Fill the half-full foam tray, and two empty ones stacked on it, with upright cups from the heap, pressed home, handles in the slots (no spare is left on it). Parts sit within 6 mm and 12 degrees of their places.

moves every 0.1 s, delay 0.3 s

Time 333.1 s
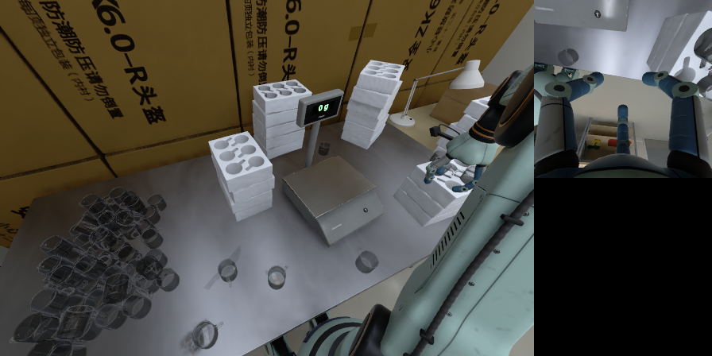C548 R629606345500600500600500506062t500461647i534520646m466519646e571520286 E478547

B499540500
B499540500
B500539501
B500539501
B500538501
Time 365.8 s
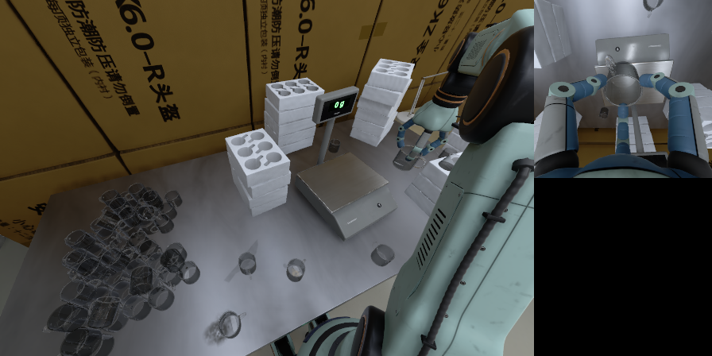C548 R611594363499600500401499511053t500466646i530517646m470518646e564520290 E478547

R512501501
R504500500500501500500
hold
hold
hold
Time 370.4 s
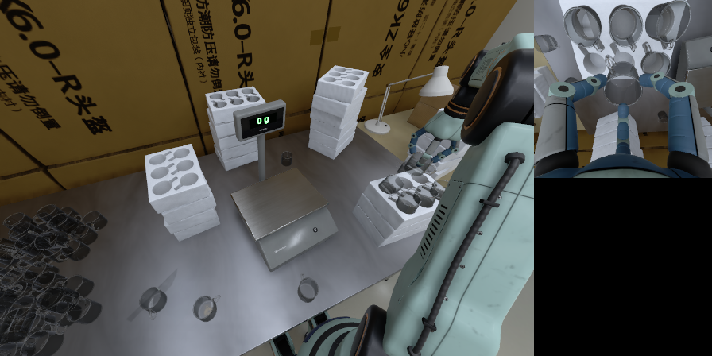C548 R623604365500600500402500520053t500466646i530517646m470518646e573526296 E478547

R500519499
R500514499
R500509500
R500505500
hold
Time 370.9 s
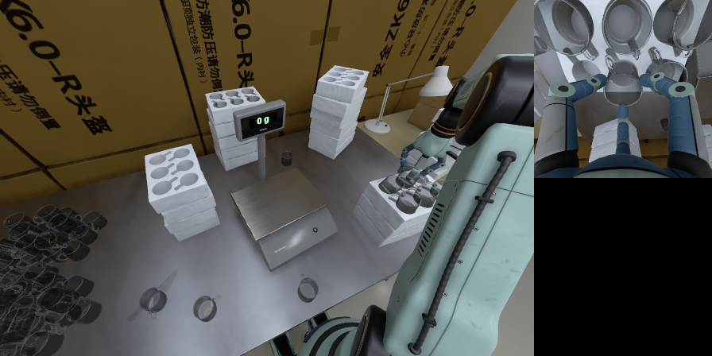C548 R623618365500600500402500520053t500466646i530517646m470518646e574528299 E478547

hold
Rt500507498i491495497m508495498
Rt500502499i497498499m503498499
Rt500499500i501500500m499501500
Rt500497500i503501500m497502500
Rt500497500i503502500
Rm498501500
hold
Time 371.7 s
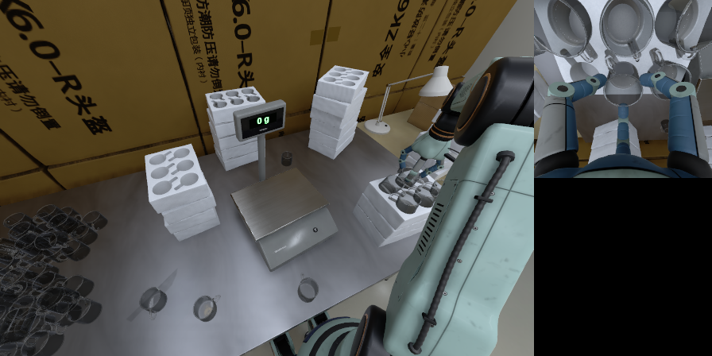C548 R623619365500600500402500520054t500465646i531517646m469518646e574528299 E478547

R500499500
hold
R500499500
R500497500
R500491500
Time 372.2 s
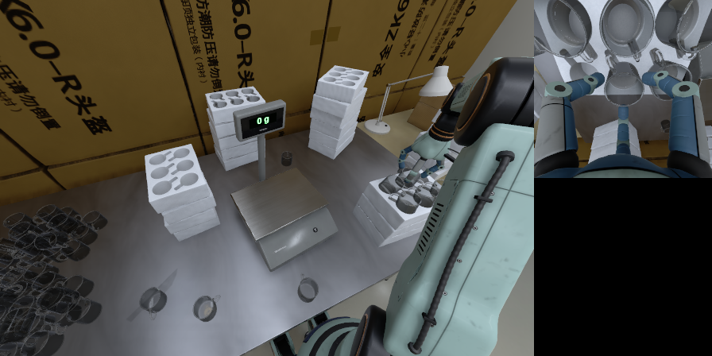C548 R623619365500600500402500520061t500462646i534519646m467520646e574529299 E478547

R500484500
R500480500t500499500
R500479500
R500481500
R501485501t500499500m499500500
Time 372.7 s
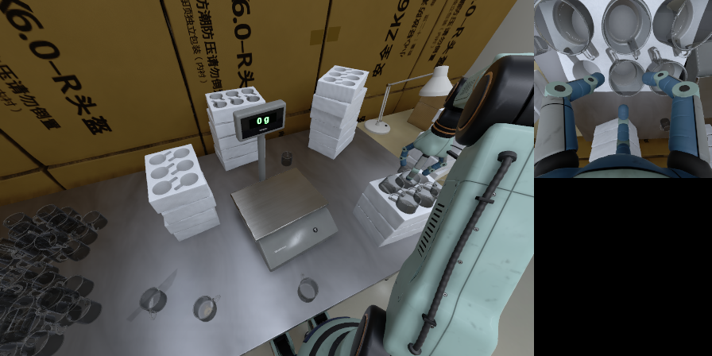C548 R623615365500600500402500520061t500462646i534519646m467520646e574528298 E478547

R501491500
R500497500
hold
hold
hold
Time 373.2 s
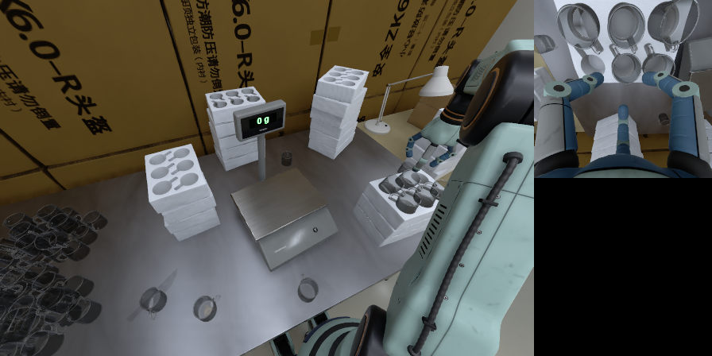C548 R623607365500600500402500520062t500461646i534519646m467520646e573526296 E478547

Rm500500501 B500502500
B500505500
B500508500
B500511500
B500515500
B500518500
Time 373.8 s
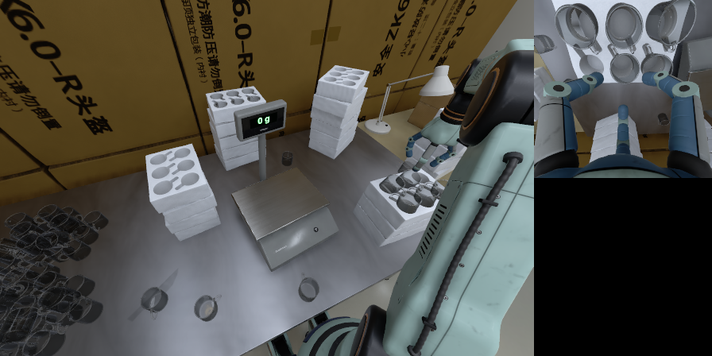C548 R623607365500600500402500520062t500461646i534519646m466520647e573526297 E478547

B500521501
B500523501
B500526500
B500529500
B500531500
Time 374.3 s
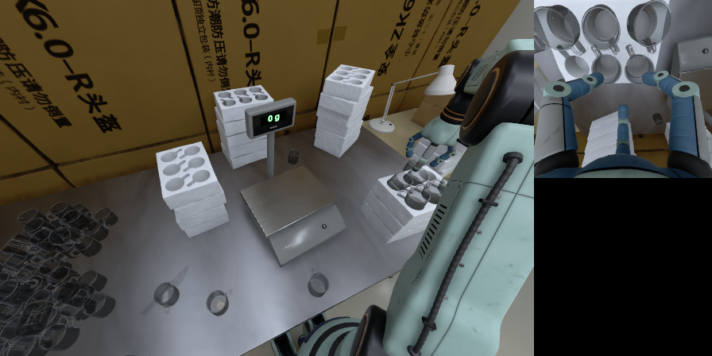C548 R623607365500600500402500520062t500461646i534519646m466520647e574526297 E478547

B500532500
B501534501
B501536501
R499500500 B500537500
B500539500
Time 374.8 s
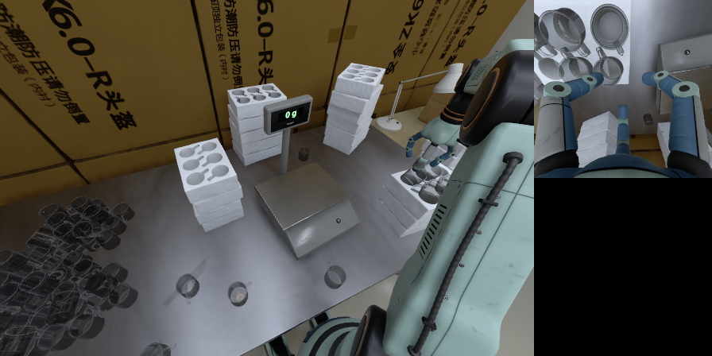C548 R623607365500600500402500520062t500461646i534519646m466520647e574526297 E478547

B500538501
B500539501
B500539500
B500539500
B500539501
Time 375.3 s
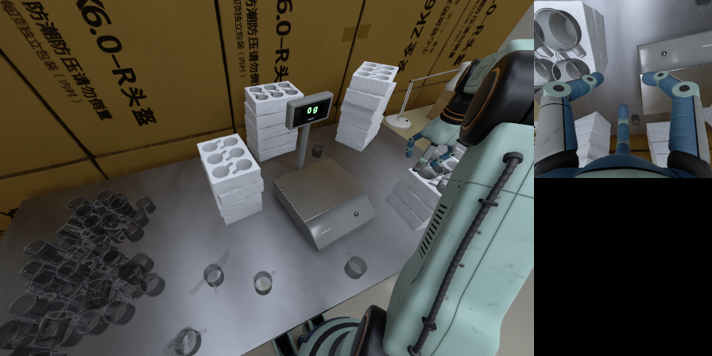C548 R623607365500600500402500520062t500461646i534519646m466520647e575526297 E478547

B500538501
B500536500
B500534500
B500533501
B500531501
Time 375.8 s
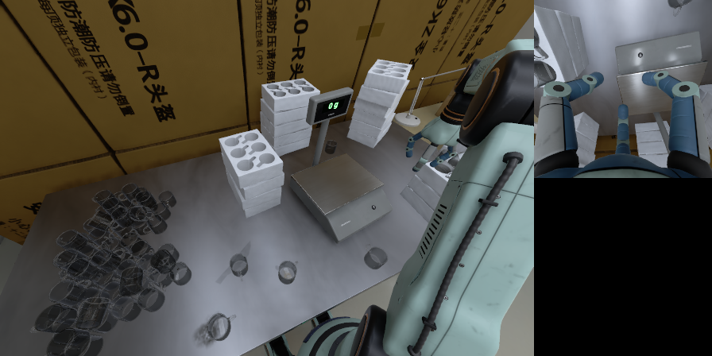C548 R623607365500600500402500520062t500461646i534519646m466520647e575526297 E478547

B501529500
B501526500
B500524500
B500522500
B500519500
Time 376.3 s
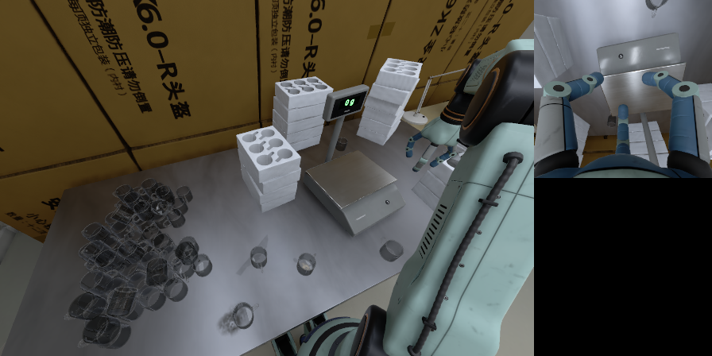C548 R623607365500600500402500520062t500461646i534519646m466520647e574526297 E478547

B500515500
B500512501
B500509501
B500506500
hold
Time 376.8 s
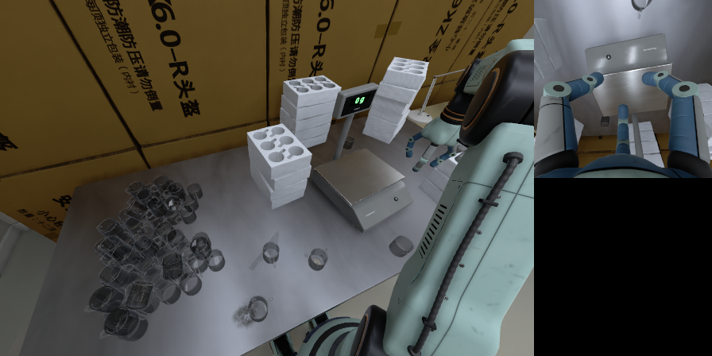C548 R623607365500600500402500520062t500461646i534519646m466520647e574526297 E478547

hold
hold
R489501498500496500500
R476502495500492500500
R465502492500489500500
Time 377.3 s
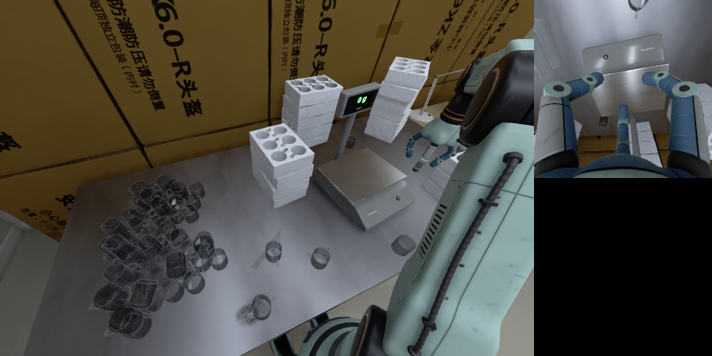C548 R623607365500600500402500520062t500461646i534519646m466520647e573526296 E478547

R456503491500486500500
R448504489500483500500
R441505487500481500500
R437505487500480501500
R437505487499480501500
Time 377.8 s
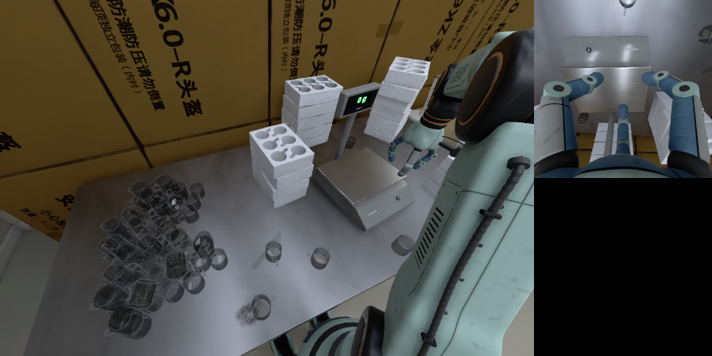C548 R606608361500600500400500501062t500461646i534519646m466520647e564521291 E478547

R437505487499480501500
R437505487500479501500
R436505486500479501500
R437505486500480501500
R437506487500479501500
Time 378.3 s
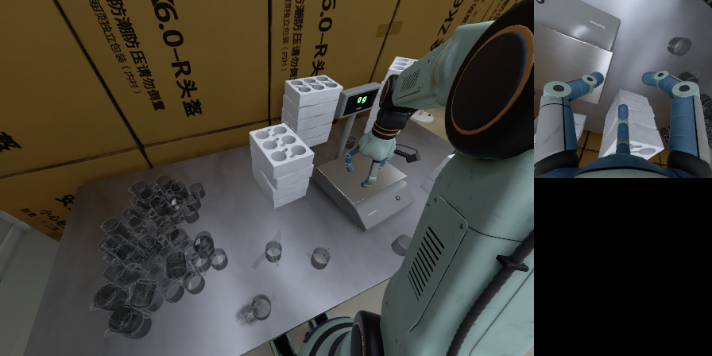C548 R572611354501600500407501464062t500461646i534519646m466520647e550514279 E478547

R436506487499479501500
R436506488499480501500
R437505488500480501500
R437506487500480501500
R436507487499479501500
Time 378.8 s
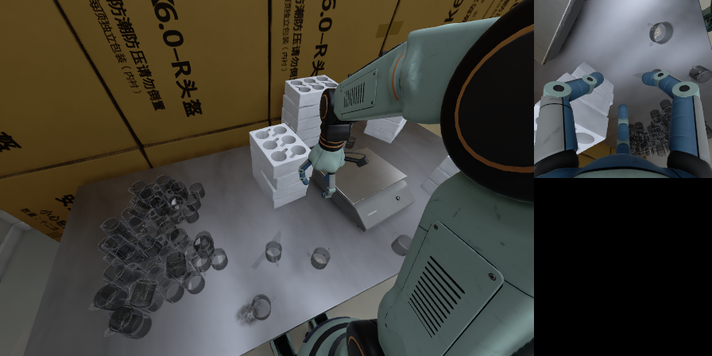C548 R537614346501600500428501431062t500461646i534519646m466520647e543511271 E478547

R435507487499479502500
R435507488500479502500
R436508488500480501500
R437509487499480501500
R435510487499479501500
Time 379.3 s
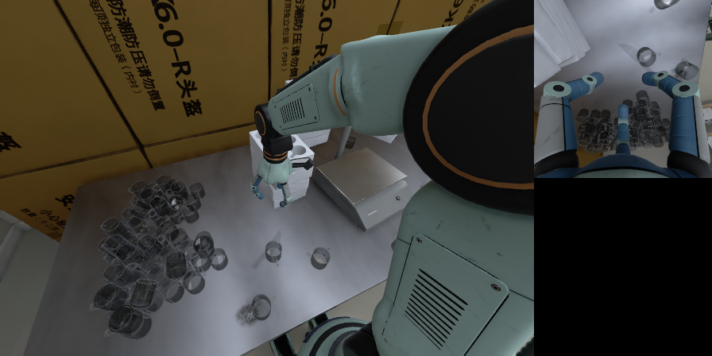C548 R502618339501600500460500408062t500461646i534519646m466520647e538512272 E478547

R435510488500480502500
R437509488500480502500
R436509487500479501500
R436510487500480501500
R436511488499480501500
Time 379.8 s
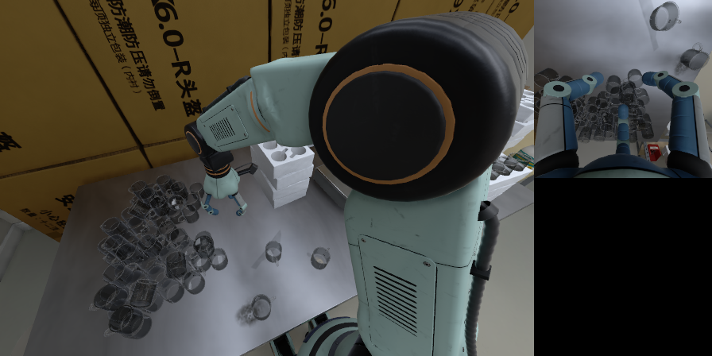C548 R468623332501600500497500400062t500461646i534519646m466520647e524518279 E478547

R436511488499480501500
R438510488500480501500
R440509488500481501500
R447509490500483501500
R454508491500485501500
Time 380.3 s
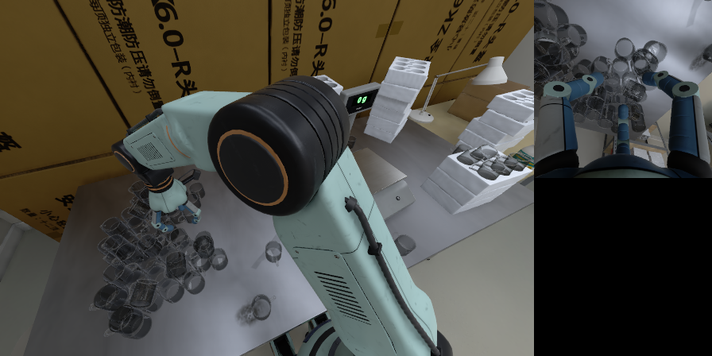C548 R433627324501600500536499407062t500461646i534519646m466520647e504529284 E478547

R462507493500488501500
R470505494500491501500
R477504495500493501500
R487502498500496501500
hold
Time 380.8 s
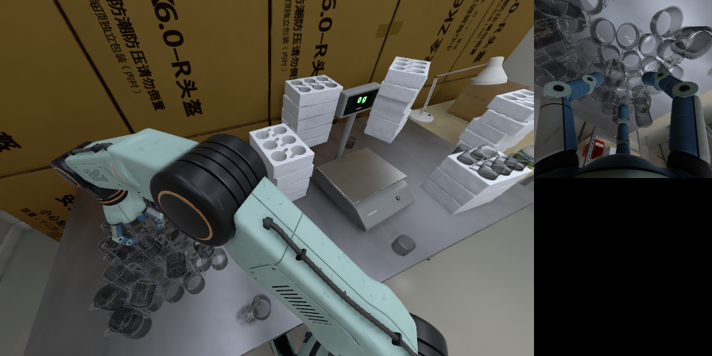C548 R408631319501600500561499420062t500461646i534519646m466520647e485545284 E478547

hold
hold
R500510500
R500520500500499500500
R500526500
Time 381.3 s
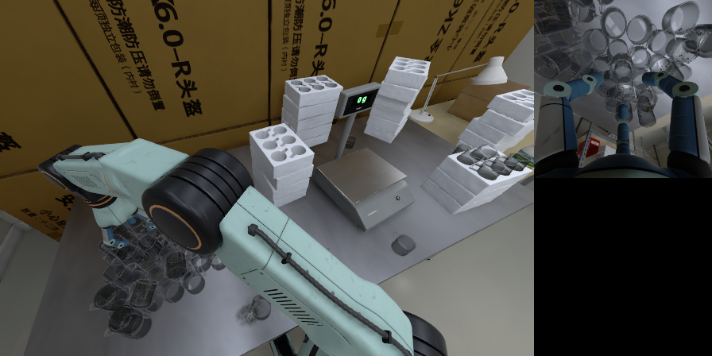C548 R404632318500600500565500424062t500461646i534519646m466520647e480550284 E478547

R500529500500499500500
R501527499
R501522500
R500516500
R500512500
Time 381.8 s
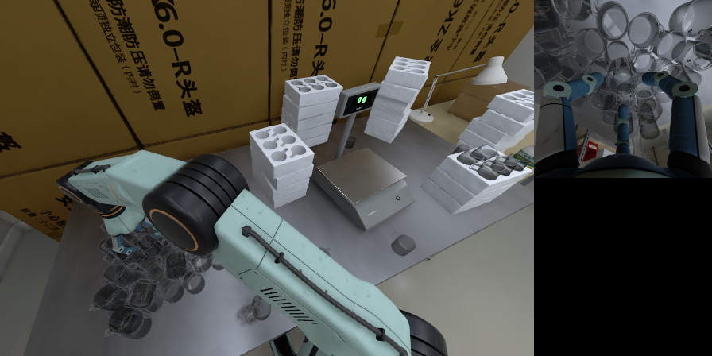C548 R404644318501600500566499425062t500461646i534519646m466520647e479554285 E478547

R500505500
hold
R500500500
hold
Rt500504501i496498501m504497500
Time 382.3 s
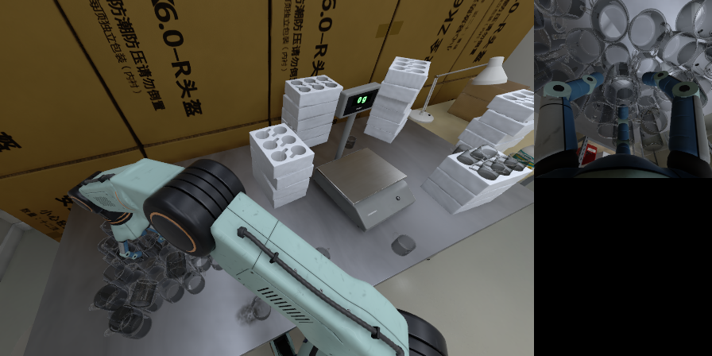C548 R404651318500600500566500425062t500461646i534519646m466520647e477557286 E478547

hold
Rt500505500i496498500m504497500
Rt500501500i495497500m500500499
Rt500504499i497499499m503498499
Rt500507498i493496498m508495498
Rt500511497i489494496m514492496
Rt500512497i488493496m515491496
R500498500t500511497m514491496
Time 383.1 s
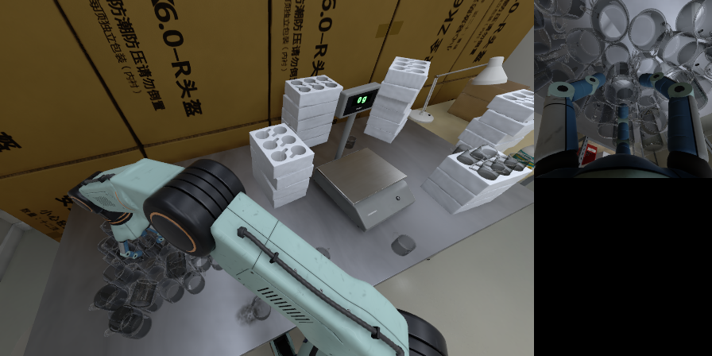C548 R404651318500600500566500425055t500464647i529517647m468519647e477557286 E478547

R500488500
R500476500
R500464500
R504456501
R517454506500503500500
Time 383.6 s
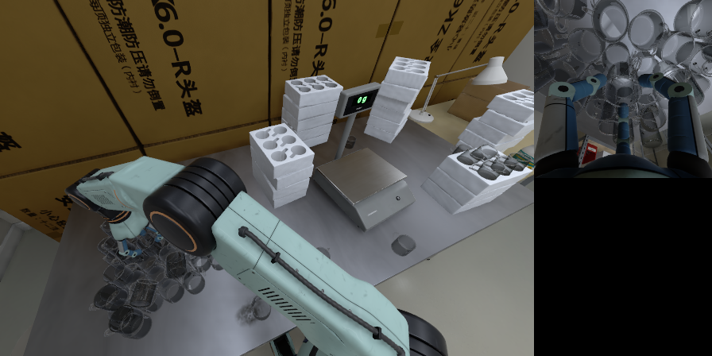C548 R404647318500600500566500425052t500465647i529517646m470518647e478556286 E478547

R533455511500507500500
R547463516500511500500
R555473519500512500500
R559478520500512499500
R560479520500513499500i488494496m513490495
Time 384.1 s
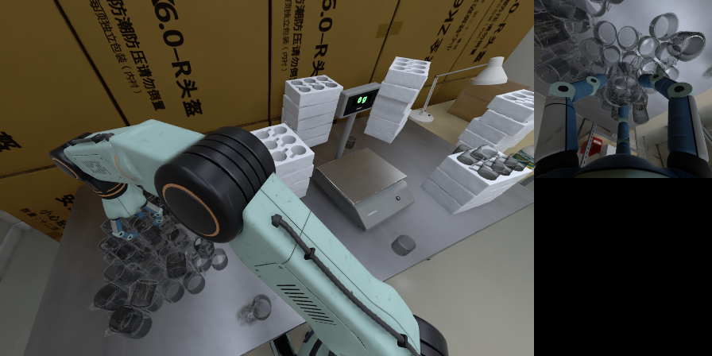C548 R414624321499600500560500420052t500465647i529517646m470518647e487543284 E478547

R560480520499513499500
R559480519499513499500
R560480520500513499500
R561479521500513499500
R560480521500513499500
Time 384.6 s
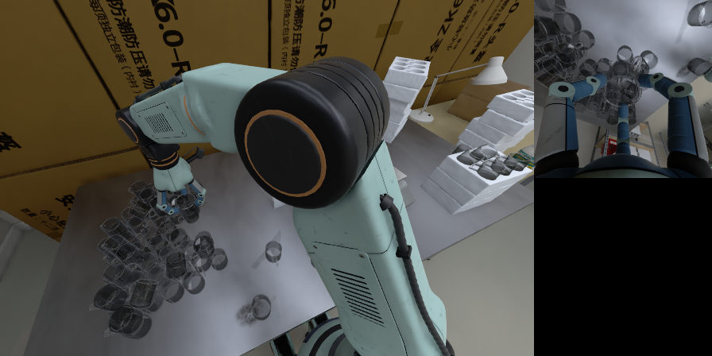C548 R446613332499600500540500408052t500465647i528517646m470518647e510525283 E478547

R560480520500513499500
R560480520500513499500
R560481521500513499500
R560483521500513499500
R561485521500513499500
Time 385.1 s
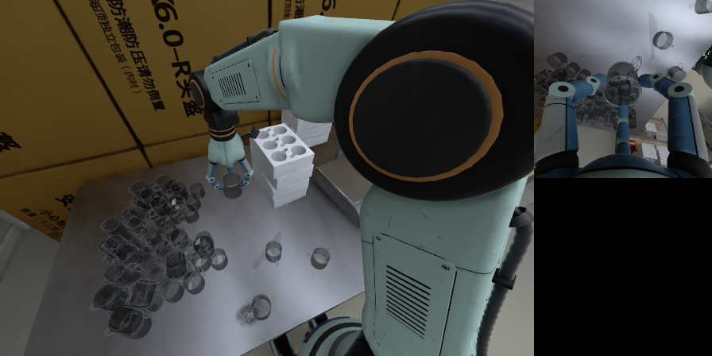C548 R479602343499600500516500401052t500465647i528517646m470518647e529516278 E478547

R561488521500513498500
R562491521500513498500
R562495521500513499500
R564497521500514499500
R562500521500514499500
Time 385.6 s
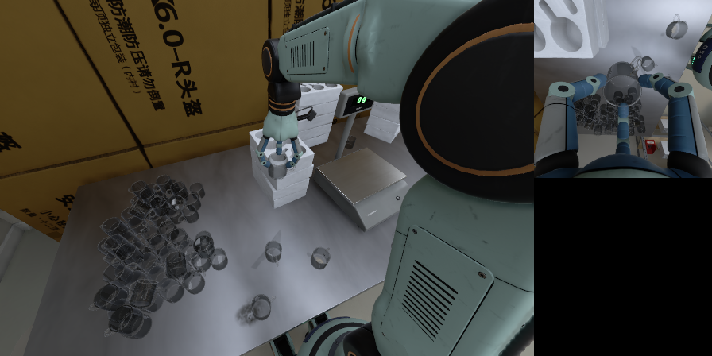C548 R512593354499600500491500400052t500465647i528517646m470518647e538513274 E478547

R564502522500514499500
R564503522500513499500
R564503522500513499500
R563504522501514499500
R562504521501514499500
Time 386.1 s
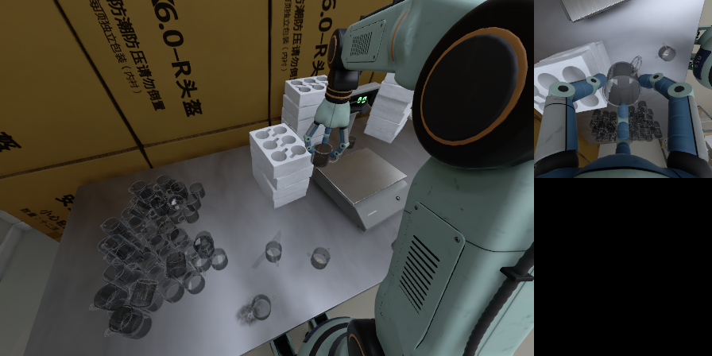C548 R546592365499600499466499406052t500465647i528517646m470518647e544514279 E478547

R558504519500512499500
R553504518500511499500
R546503516500510499500
R539502513500508499500
R531502510500506499500
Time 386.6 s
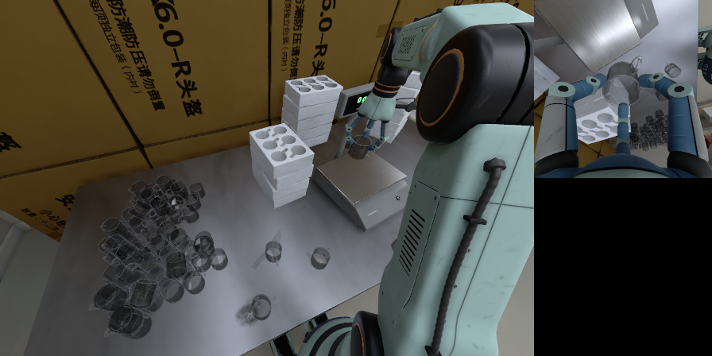C548 R579594376499600500444499417052t500465647i528517646m470518647e554520292 E478547

R523502508501505499500
R512501505
hold
hold
hold
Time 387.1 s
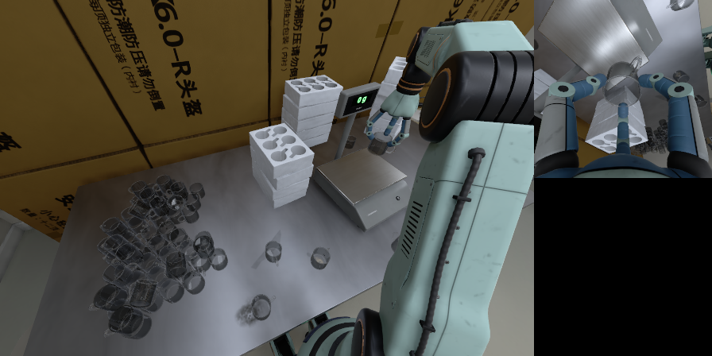C548 R596595382500600500434500425052t500465647i528517646m470518647e563528302 E478547

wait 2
B500499500
B499497500
B499494500
B498491500
B498489500
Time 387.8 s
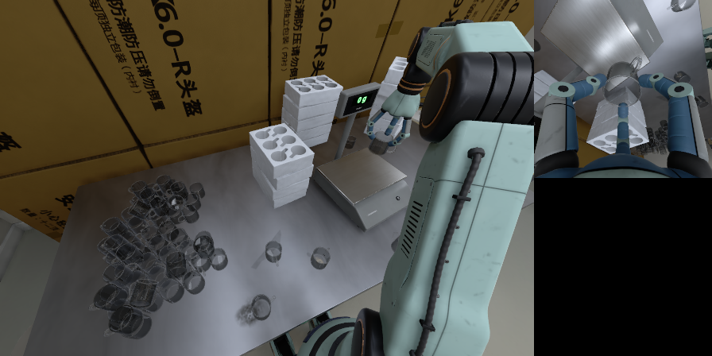C548 R596595382500600500434500425052t500465647i528517646m470518647e564528302 E478547

B497486500
B497484500
B496482500
B496479500
B495477500
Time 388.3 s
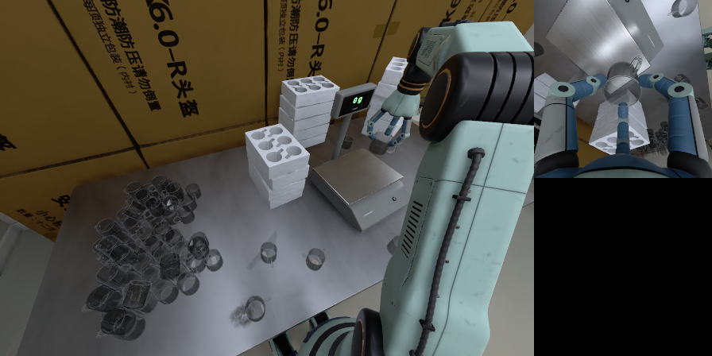C548 R596595382500600500434500425052t500465647i528517646m470518647e564528302 E478547

R501500500 B495476500
B494473499
B494471499
B494469500
B494468500
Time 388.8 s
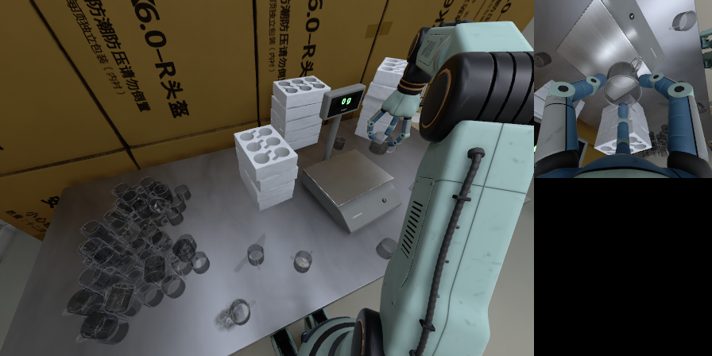C548 R596595382500600500434500425052t500465647i528517646m470518647e564528302 E478547

B493466500
B493465500
B492464500
B492463500
B492463500
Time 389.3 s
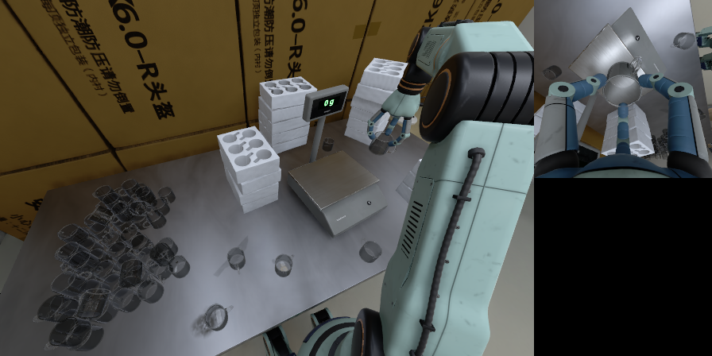C548 R596595382500600500434500425052t500465647i528517646m470518647e564528302 E478547

B492461499
B492461499
Ri489495497m513490495 B492461500
B492460500
B492459500
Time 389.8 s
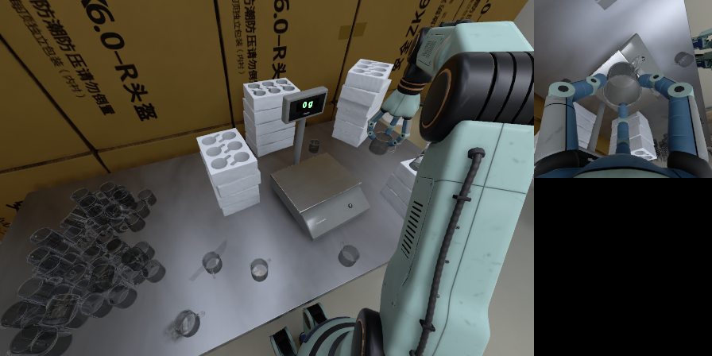C548 R596595382500600500434500425052t500465647i528517646m470518647e564528302 E478547

B492461500
B492460500
B492460500
B492462500
B492462499
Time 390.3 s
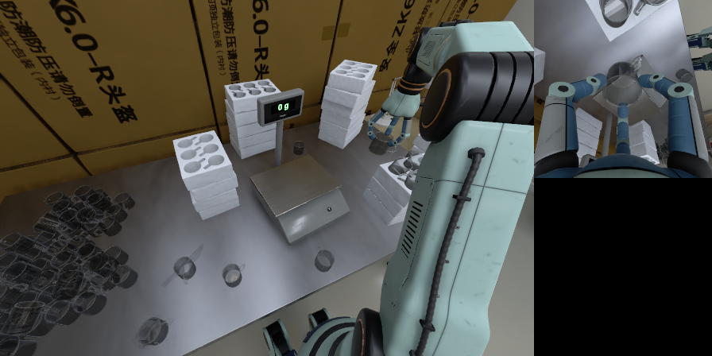C548 R596595382500600500434500425052t500465647i528517646m469518647e563528302 E478547

B492463499
B493464500
B493466500
B493466500
B493468500
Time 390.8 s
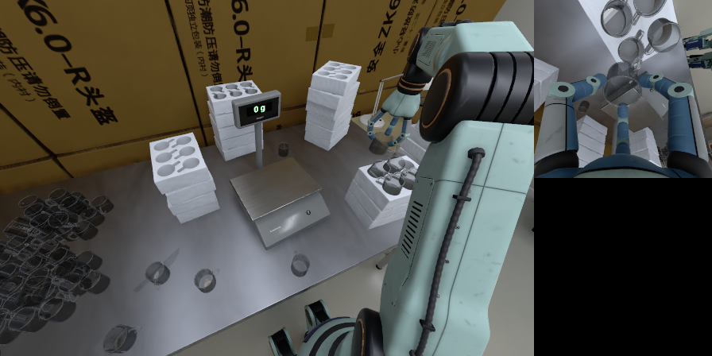C548 R596595382500600500434500425052t500465647i528517646m469518647e564528302 E478547

B494469500
B494471500
B495473500
Ri490494497 B495475500
B495477499
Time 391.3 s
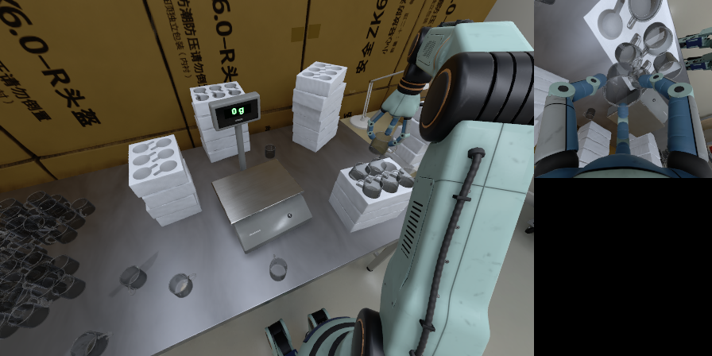C548 R596595382500600500434500425052t500465647i528517646m469518647e563528302 E478547

B496480499
B496482500
B497484500
B497486500
B498488500
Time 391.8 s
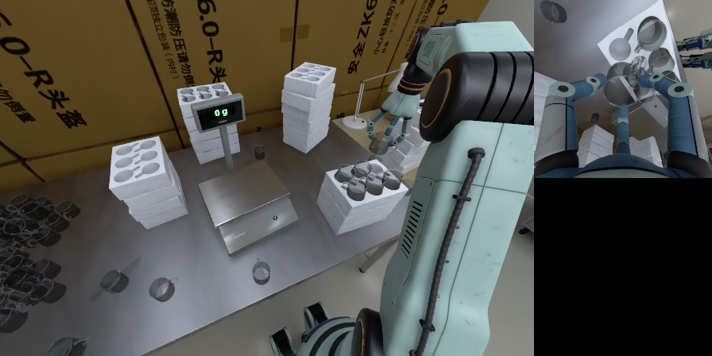C548 R596595382500600500434500425052t500465647i528517646m469518647e563528302 E478547

B498491500
B499494500
hold
B500499500
hold
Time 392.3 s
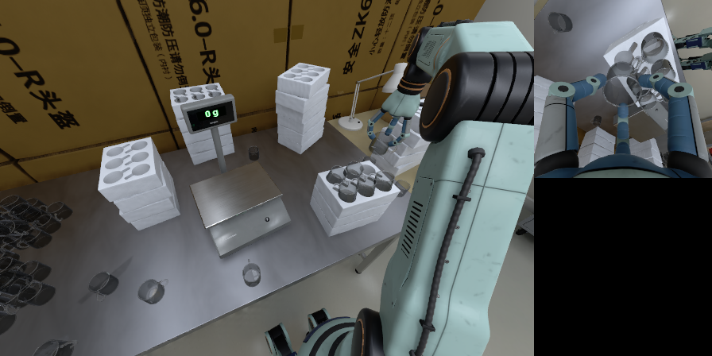C548 R596595382500600500434500425052t500465647i528517646m469518647e563528302 E478547

hold
R499509498
R498518496
R498526496
R498531498
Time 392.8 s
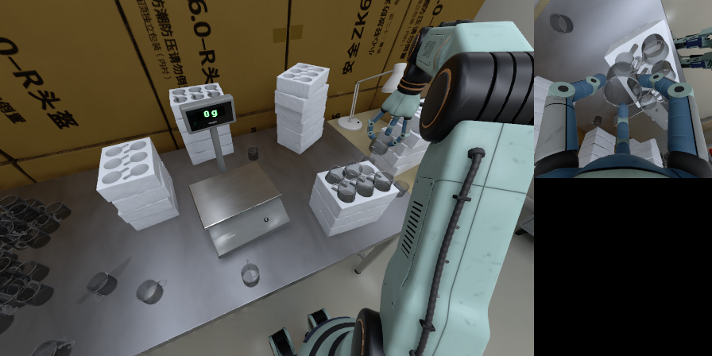C548 R596595382500600500434500425052t500465647i528517646m469518647e564528302 E478547

R499532499t499510497i490493497m515492495
R500529499
R500525499
R500520500
R500514500
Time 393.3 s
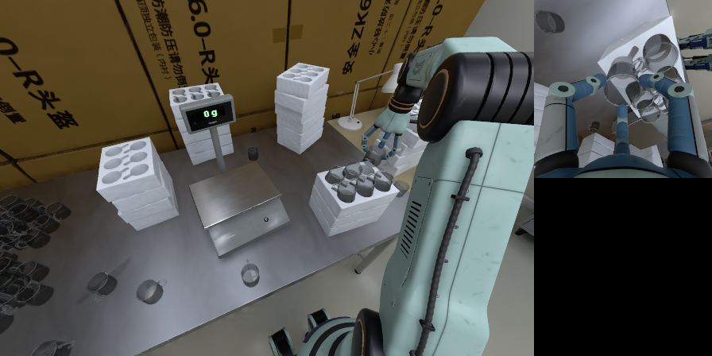C548 R595609381500600500434500425052t500465647i529517646m470516646e563528302 E478547

R499510500
R500505500t499510497i488493496m513493495
hold
hold
R500500500
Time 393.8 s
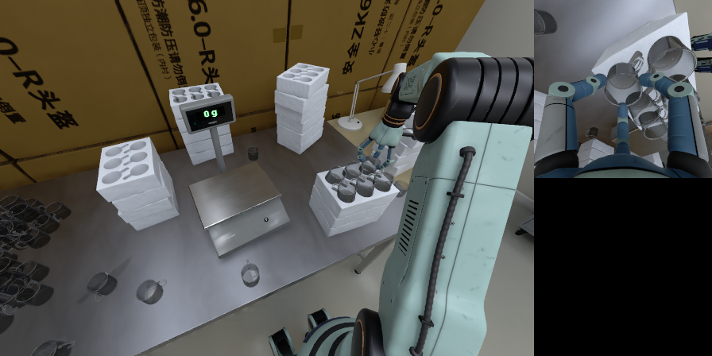C548 R595619380500600500434500425052t500465647i530517647m470517646e564530305 E478547

Rt500507498i491495497m510495497
Rt500502499i497498499m503498499
Rt500499500i501500500m499500500
Rt500497500i503502500m497501500
Rt500496500i503502500m497502500
Rt500497500
Ri502501500m499501500
